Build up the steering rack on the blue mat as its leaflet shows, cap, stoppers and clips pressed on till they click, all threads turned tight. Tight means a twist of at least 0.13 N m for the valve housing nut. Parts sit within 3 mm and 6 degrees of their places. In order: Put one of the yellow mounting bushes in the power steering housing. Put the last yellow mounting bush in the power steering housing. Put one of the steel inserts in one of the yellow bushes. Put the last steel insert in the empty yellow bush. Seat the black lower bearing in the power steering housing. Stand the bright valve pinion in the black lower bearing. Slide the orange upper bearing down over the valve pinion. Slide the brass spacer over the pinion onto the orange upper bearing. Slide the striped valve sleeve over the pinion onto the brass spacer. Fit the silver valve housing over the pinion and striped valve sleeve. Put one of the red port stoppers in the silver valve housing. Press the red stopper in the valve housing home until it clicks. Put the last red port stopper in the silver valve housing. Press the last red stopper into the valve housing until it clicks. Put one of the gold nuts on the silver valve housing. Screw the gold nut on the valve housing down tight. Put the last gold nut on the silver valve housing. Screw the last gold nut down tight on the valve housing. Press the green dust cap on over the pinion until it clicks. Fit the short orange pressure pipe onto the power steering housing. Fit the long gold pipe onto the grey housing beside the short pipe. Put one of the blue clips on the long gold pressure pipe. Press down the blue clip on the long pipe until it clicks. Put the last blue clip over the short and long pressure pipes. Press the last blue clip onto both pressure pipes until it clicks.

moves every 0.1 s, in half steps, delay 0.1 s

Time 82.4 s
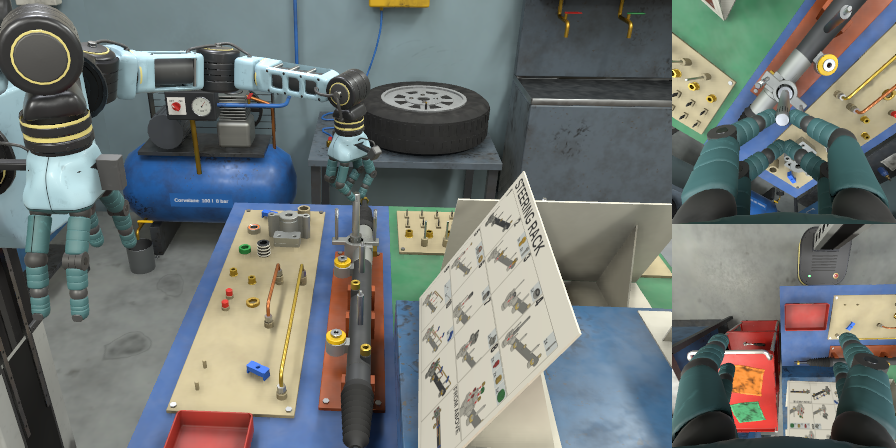C528 R439586386500600500505500600111t519434631i519566631m481566631r481434631e367544362 L508644552503600502420504440009t519511630i519486631m481496628r481506628e437587584

L496512499
L497512500
L497514500
L497512500
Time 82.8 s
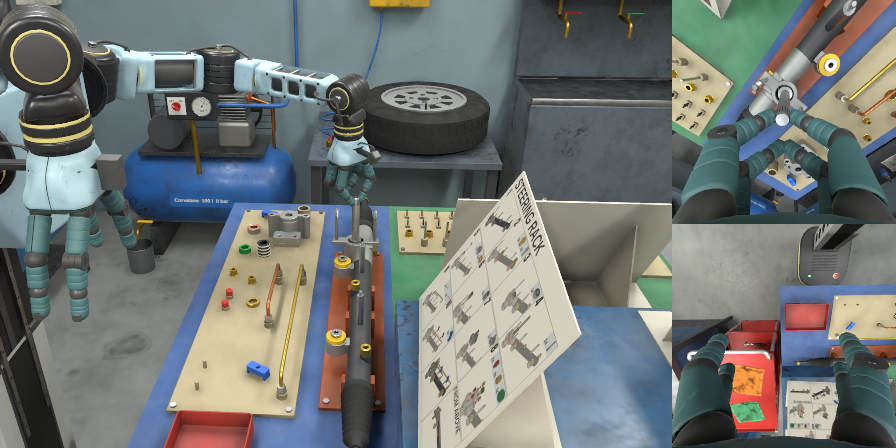C528 R439586386500600500505500600111t519434631i519566631m481566631r481434631e367544362 L508646552503600502420504440009t519511630i519486631m481496628r481506628e437588584

L497508500
L497504500
hold
hold
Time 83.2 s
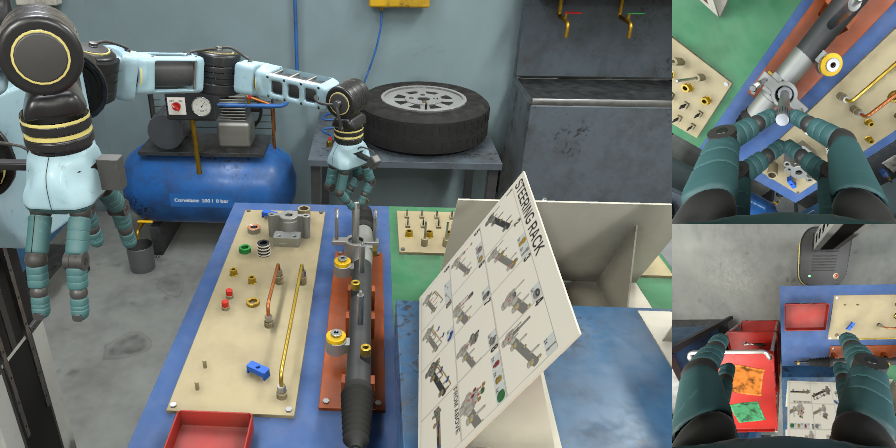C528 R439586386500600500505500600111t519434631i519566631m481566631r481434631e367544362 L508648552503600502420504440009t519511630i519486631m481496628r481506628e437589584

hold
L498496499t500485493i500528484m500518489r500482489
L498492499t500494498i500513495m500508496r500492496
L498470499t500501500i500499500m500499500r500501500
L493446502t500502500i500497500m500497500r500503500
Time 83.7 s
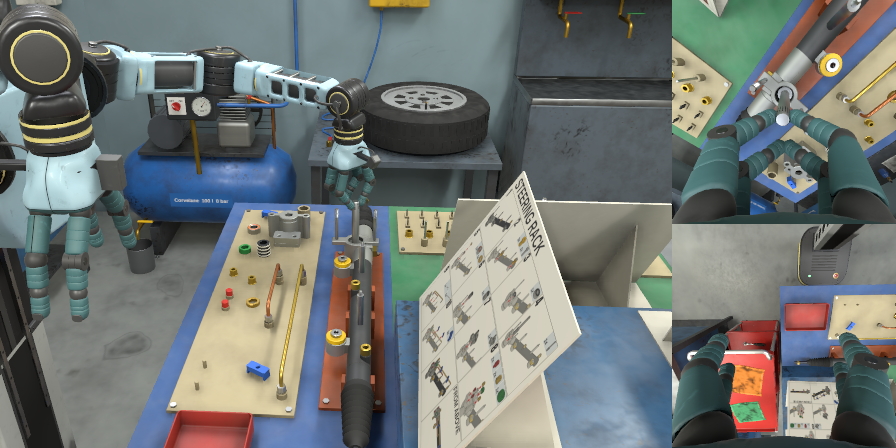C528 R439586386500600500505500600111t519434631i519566631m481566631r481434631e367544362 L508648552503600502420504440011t519512631i519486631m481495628r481506628e437589584

L476426514498502499500t500504500i500495500m500496500r500504500
L453424529t500514500i500486500m500483502r500515502
L426446551499506502500t500515500i500488500m500481502r500518502
L405474567499508502500m500483502r500516502
